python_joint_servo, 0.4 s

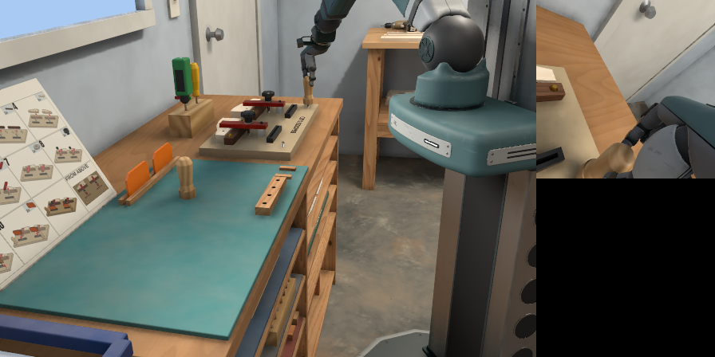R joints 89 52 74 14 0, 93 -726 913, -1 -4 -100, 1 -100 4, 16, tips 15 25 124, 15 68 125, 6 44 63. Torso joints 635. Base. Camera 671 857 1284, -24 -89 -39, -96 27 -3
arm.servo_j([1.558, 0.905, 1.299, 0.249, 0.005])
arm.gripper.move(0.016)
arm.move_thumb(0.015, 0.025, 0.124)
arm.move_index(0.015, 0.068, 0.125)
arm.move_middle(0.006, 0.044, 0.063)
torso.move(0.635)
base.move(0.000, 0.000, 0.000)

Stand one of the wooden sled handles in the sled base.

arm.servo_j([1.556, 0.906, 1.297, 0.250, 0.006])
arm.gripper.move(0.001)
arm.move_thumb(0.016, 0.040, 0.120)
arm.move_index(0.017, 0.052, 0.121)
